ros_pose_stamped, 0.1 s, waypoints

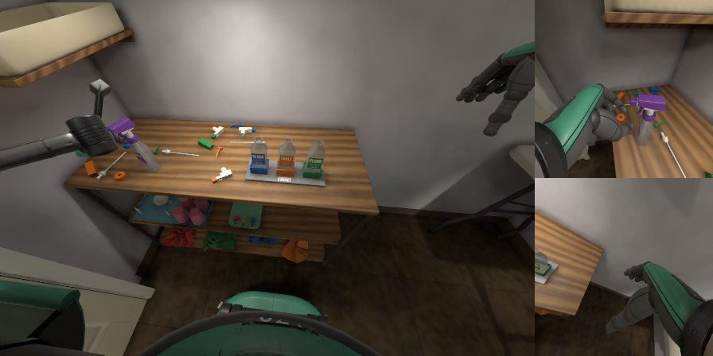R 477 -351 355, 0 0 -100, 98 -18 0, 96, tips 15 -12 123, 21 106 124, 4 106 125, -13 107 122, -28 104 102. L 485 500 210, 62 17 -76, 8 -98 -15, 12, tips 15 -28 125, 15 -66 125, 6 -44 75, -10 -40 66, -21 -39 60. Base. Camera 127 9 544, 62 8 -78, 11 -99 -1
right_pose: {position: {x: 0.4770, y: -0.3513, z: 0.3554}, orientation: {x: 0.766, y: 0.642, z: 0.000, w: 0.001}}
right_gripper: {position: 0.0960}
right_thumb: {thumb_x: 0.0150, thumb_y: -0.0120, thumb_z: 0.1231}
right_index: {index_x: 0.0211, index_y: 0.1056, index_z: 0.1242}
right_middle: {middle_x: 0.0040, middle_y: 0.1063, middle_z: 0.1253}
right_ring: {ring_x: -0.0125, ring_y: 0.1067, ring_z: 0.1216}
right_little: {little_x: -0.0281, little_y: 0.1044, little_z: 0.1022}
left_pose: {position: {x: 0.4852, y: 0.5002, z: 0.2104}, orientation: {x: -0.939, y: -0.013, z: -0.333, w: 0.086}}
left_gripper: {position: 0.0116}
left_thumb: {thumb_x: 0.0150, thumb_y: -0.0281, thumb_z: 0.1246}
left_index: {index_x: 0.0153, index_y: -0.0656, index_z: 0.1251}
left_middle: {middle_x: 0.0063, middle_y: -0.0438, middle_z: 0.0747}
left_ring: {ring_x: -0.0100, ring_y: -0.0405, ring_z: 0.0663}
left_little: {little_x: -0.0214, little_y: -0.0394, little_z: 0.0600}
base: {forward: 0.0000, left: 0.0000, turn_left: 0.000}

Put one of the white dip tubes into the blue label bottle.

right_pose: {position: {x: 0.4766, y: -0.3517, z: 0.3550}, orientation: {x: 0.766, y: 0.643, z: 0.000, w: 0.000}}
right_thumb: {thumb_x: 0.0149, thumb_y: -0.0120, thumb_z: 0.1231}
left_pose: {position: {x: 0.4734, y: 0.6096, z: 0.1404}, orientation: {x: -0.947, y: -0.018, z: -0.316, w: 0.056}}
left_gripper: {position: 0.0113}
left_index: {index_x: 0.0155, index_y: -0.0657, index_z: 0.1256}
left_middle: {middle_x: 0.0069, middle_y: -0.0438, middle_z: 0.0743}
left_ring: {ring_x: -0.0101, ring_y: -0.0408, ring_z: 0.0649}
left_little: {little_x: -0.0212, little_y: -0.0394, little_z: 0.0601}
base: {forward: -0.0008, left: -0.0007, turn_left: 0.000}
